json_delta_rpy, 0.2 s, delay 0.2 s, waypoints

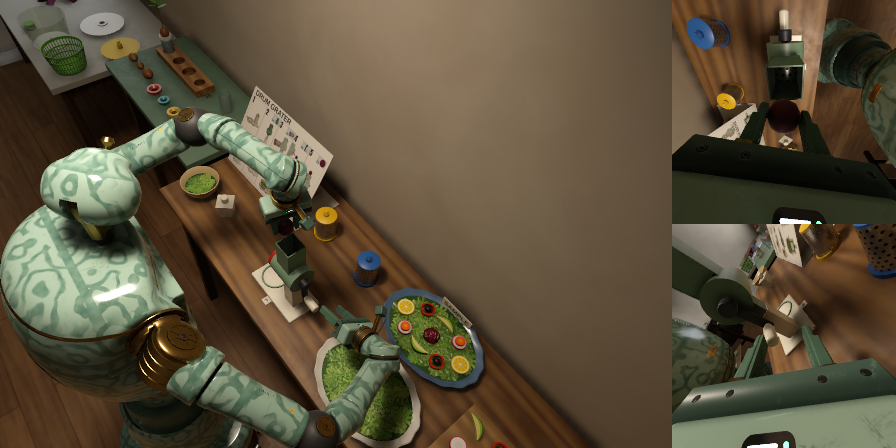R 459 -238 119, -1 94 -33, 78 -20 -59, 50. L 427 -74 351, 2 11 -99, -97 25 1, 43. Base. Camera 72 -656 1275, 40 45 -80, 79 -61 5

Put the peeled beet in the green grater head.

{"right": {"position": {"x": -0.4, "y": 1.1, "z": -0.8}, "rotation": {"roll": 0.0, "pitch": 0.0, "yaw": 0.1}}, "left": {"position": {"x": -4.9, "y": -26.1, "z": 0.8}, "rotation": {"roll": -0.5, "pitch": -0.1, "yaw": 5.0}, "grip": 0.36}, "base": {"forward": -0.2, "left": -0.2, "turn_left": 0.0}}
